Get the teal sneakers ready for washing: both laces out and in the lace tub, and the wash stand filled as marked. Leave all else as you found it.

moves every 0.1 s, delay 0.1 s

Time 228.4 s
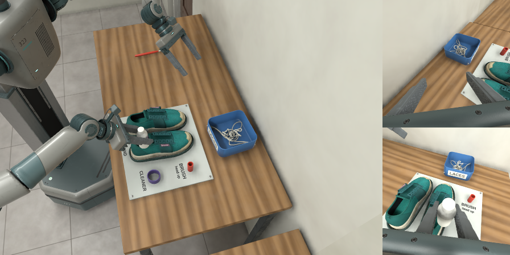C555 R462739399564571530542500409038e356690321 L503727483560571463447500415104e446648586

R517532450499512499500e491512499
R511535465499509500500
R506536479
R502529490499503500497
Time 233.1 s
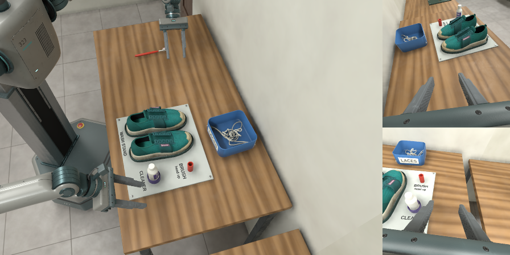C555 R460740344570571513518500402066e330685316 L483741513505571430400500492064e423674621

L479513530500527500500
R499499500 L479513531500526500495
L480512532500526500500
L480512533500526500495e509502493
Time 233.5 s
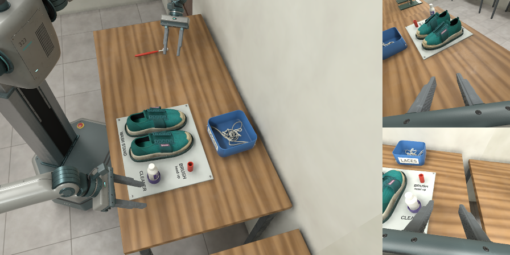C555 R460740344570571513518500402066e330685316 L477746523484571431402500522054e423678622

L480513533500526500500e510503491
L480513533500526500495e510503491
L480513533500526500500e511506490
L481513533500526500496e512506489
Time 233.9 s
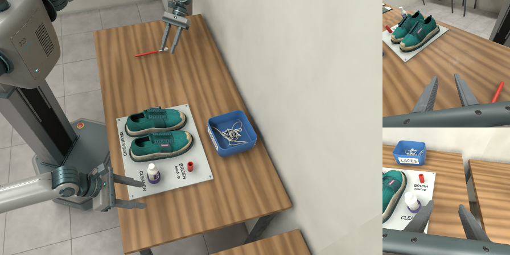C555 R460740344570571513518500402066e330685316 L471750534465570438413500549044e425679620

L481513534501526500500e512504489
L481513534501525500500
L482513535501526500500
L482512535500526500500
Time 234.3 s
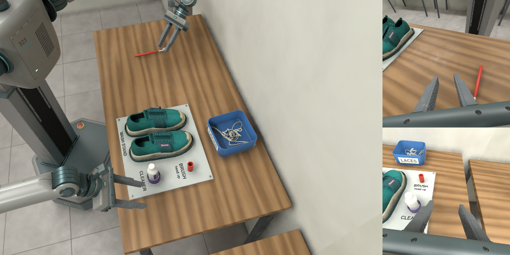C555 R460740344569571513518500402066e330685316 L465755545449570451431500572040e428681617

L482513535500526500500e510501490
L483512535500525500500e509500491
L484512533501524500500e509499491
L487509528501520500500
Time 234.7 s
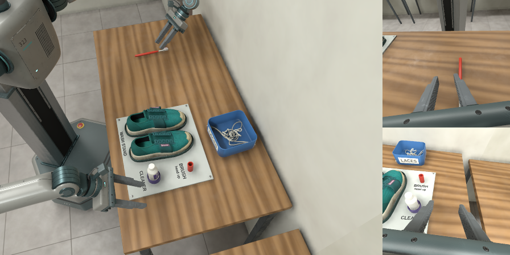C555 R460740344570571513518500402066e330685316 L459759556437570467454501589040e430682615

hold
L496502508
hold
hold
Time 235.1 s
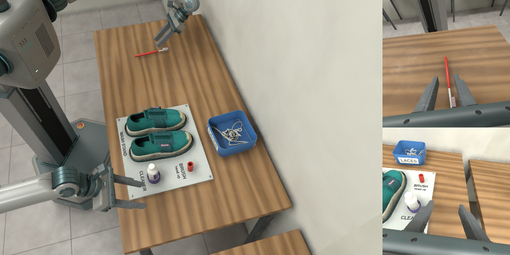C555 R460740344570571513518500402066e330685316 L456761563432570479470500595040e431682614

L499499500
L498500500
L491508498
L483519496500500499500
L475528494
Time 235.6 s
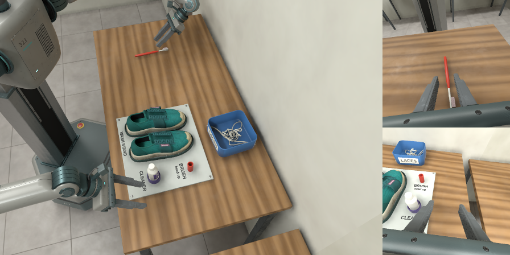C555 R460740344570571513518500402066e330685316 L456762563432570479470500595040e431682614

L472531493
L475529494
L480524494
L487515496
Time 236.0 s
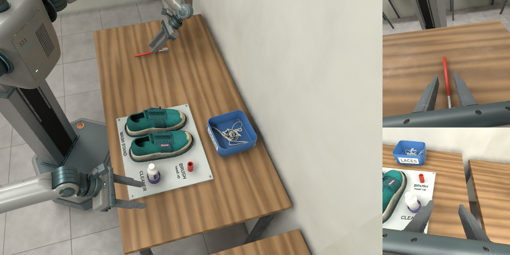C555 R460740344570571513518500402066e330685316 L448772561433571479470500596040e429685616

hold
hold
hold
L498501500500500500493
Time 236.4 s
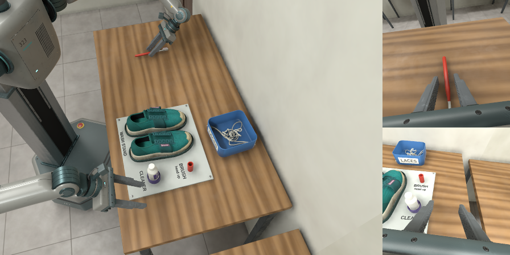C555 R460740344570571513518500402066e330685316 L445775560433571479470500595040e428687617

hold
L498501500500500500493
hold
L498501500500501500493
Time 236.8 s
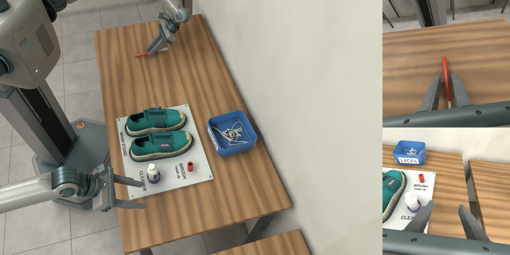C555 R460740344570571513518500402066e330685316 L445775560433571479470500595029e428687617

hold
L498501501500500500493
L498501500500500500500
L498501500500500500494
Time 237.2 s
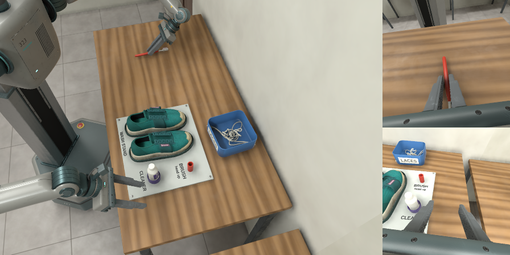C555 R460740344570571513518500402066e330685316 L445775560433571479471500596015e428687616

hold
L498501501500500500496
hold
L498501501500500500496
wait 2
L499485499e501491500
L500468496500501498500
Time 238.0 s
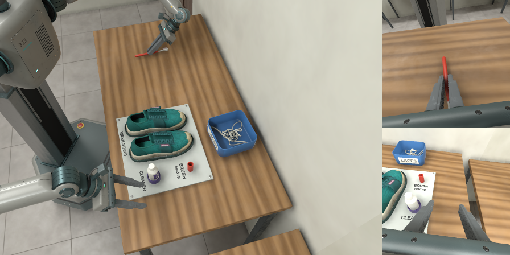C555 R460740344570571513518500402066e330685316 L445775560433571479471500596010e428687617

L504450485500502496500
L507443474499503493500
L511445461499504490500
L515450452499504487500
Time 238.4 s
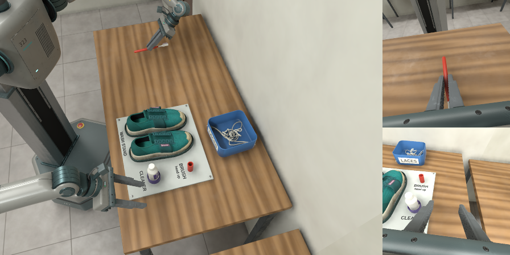C555 R460739345570571513518500402066e330685316 L446763556435574480472501596010e427681618

L516455446499505486500e519477481
L517458443498505485500e522475477
L517460441498506485500
L518463440498506484500
